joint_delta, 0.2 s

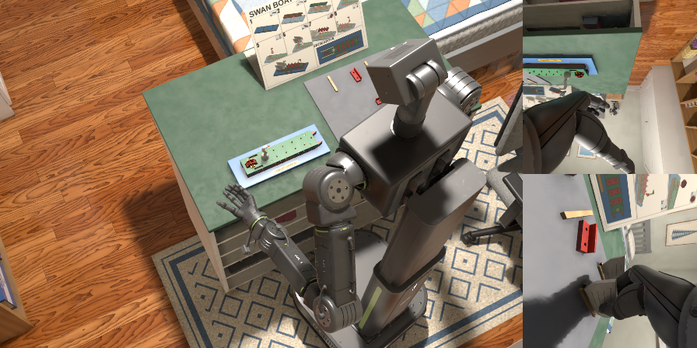R joints -1 14 21 78 -20 -41 -5, 421 -529 45, -14 -57 -81, 97 -24 0, 3, tips 13 30 105, 21 46 106, 6 47 106, -8 34 56, -18 33 50. L joints -51 23 10 124 -102 -6 -13, 341 345 226, 88 38 28, -46 52 72, 81, tips 13 10 103, 18 -89 104, 3 -90 105, -11 -90 102, -24 -88 86. Torso joints 914. Base. Camera -337 682 1866, 36 -26 -90, -62 -79 -3

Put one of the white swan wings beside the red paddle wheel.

R488503500539519473488497t500505498i499496498m500498499r500501500l500500499 L500501500500500499501500t500500500i500500500m500500500l500500500 B500500500
